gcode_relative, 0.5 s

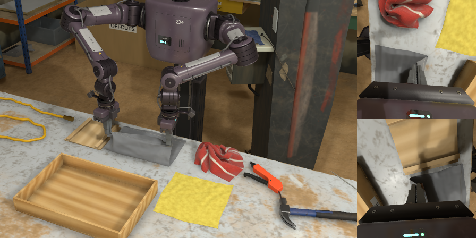R 482 -143 85, 0 0 -100, -98 18 0, 2. L 464 127 97, -1 0 -100, 99 12 -1, 2. Base. Camera 1833 669 1114, -80 -29 -53, -37 93 3

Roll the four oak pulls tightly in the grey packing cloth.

T1 G91 G1 X-12.2 Y-0.2 Z-17.8 A-0.4 B0.0 C-1.3 S2.9
T2 G91 G1 X-16.6 Y0.5 Z-25.3 A-0.2 B-0.2 C-3.4 S4.1
